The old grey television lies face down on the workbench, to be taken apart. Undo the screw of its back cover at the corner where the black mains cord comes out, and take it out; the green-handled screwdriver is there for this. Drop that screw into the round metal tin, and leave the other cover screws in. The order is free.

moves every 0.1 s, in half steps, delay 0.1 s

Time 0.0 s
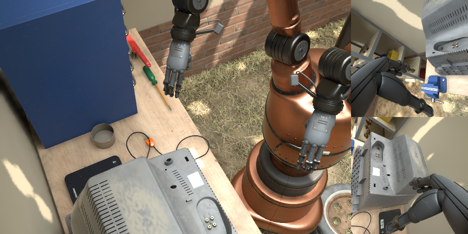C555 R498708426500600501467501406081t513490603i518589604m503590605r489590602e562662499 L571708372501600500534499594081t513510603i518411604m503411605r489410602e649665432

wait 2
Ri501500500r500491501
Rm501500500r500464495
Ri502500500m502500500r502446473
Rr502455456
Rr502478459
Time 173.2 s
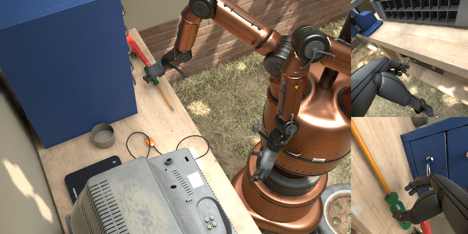C555 R472831534482592535411500455045t513511604i520568606m506568605r492534555e522715521 L566834427461589522506479598081t513510603i518411604m503411605r489410602e596718469

R525430453483500493500
R525434451478500490500
R522442456480500489500
R518450463483500491500
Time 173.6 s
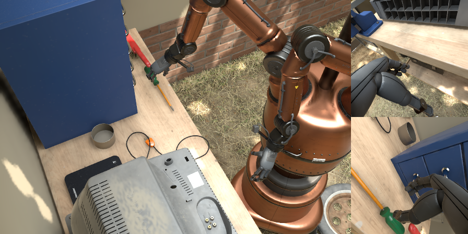C555 R478817523489597522411500455044t513511604i520568605m506568605r492534555e531701518 L567834427461589522506479598081t513510603i518411604m503411605r489410602e596718469

R513464473488500493500
R509478483493500496500
R504490493495500497500
hold
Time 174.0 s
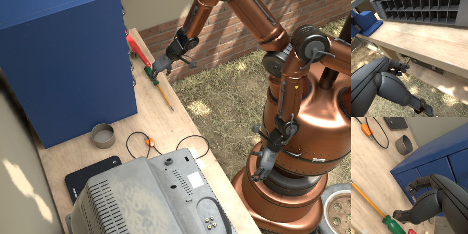C555 R480812519492598516411500455044t513511604i520568605m506568605r492534555e535697517 L567834427461589522506479598081t513510603i518411604m503411605r489410602e596718469

R500500500
hold
hold
R500492500e502494506 L500492500e499492498
R500478500e504480505 L500478500e499478498
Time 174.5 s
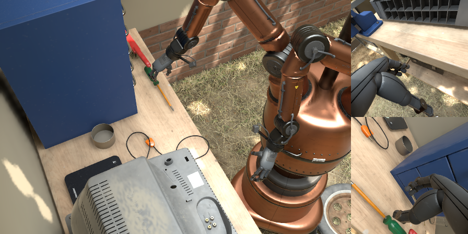C555 R480812519492599515411500455044t513511604i520568605m506568605r492534555e536697517 L566834427461589522506479598081t513510603i518411604m503411605r489410602e596718469

R501464502e502466501 L500464500e500464500
R502452499e503456497 L502454499e502454499
R502448499e505452496 L502448499e504448501
R500454500e502456499 L500452500e502454501
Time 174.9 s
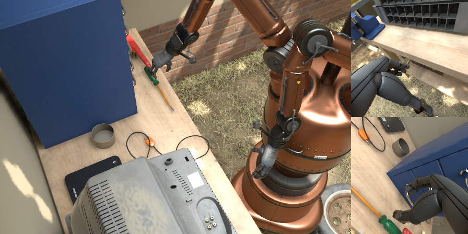C555 R480804519492599515411500455044t513511604i520568605m506568605r492534555e537690518 L566826427461589522506479598081t513510603i518411604m503411605r489410602e597710469

R500456500e500458500 L500456500e500458500
R500458500e500458500 L500460500e499460498
R500458500e500460500 L500458500e500458500
R502460499e499462502 L500460500e500462500
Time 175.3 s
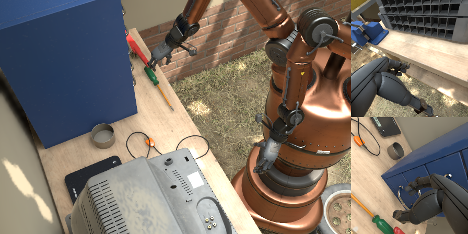C555 R480793519492599515411500455044t513511604i520568605m506568605r492534555e537677518 L566815427461589522506479598081t513510603i518411604m503411605r489410602e597698469

R501460502e500460500 L500460500e500460500
R501462502e498462501 L501462502e500462500
R500464500e498462501 L500464500e498464501
R500472500e493468504 L502472499e494472500
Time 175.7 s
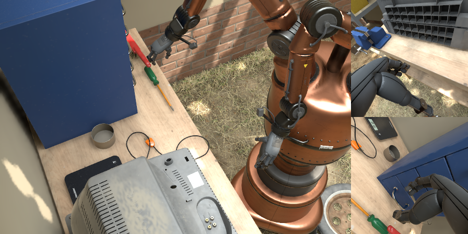C555 R480785519492599515411500455044t513511604i520568605m506568605r492534555e537669518 L566807427461589522506479598081t513510603i518411604m503411605r489410602e597689469

R500484500e493482504 L500486500e496484499
L500496500
hold
hold
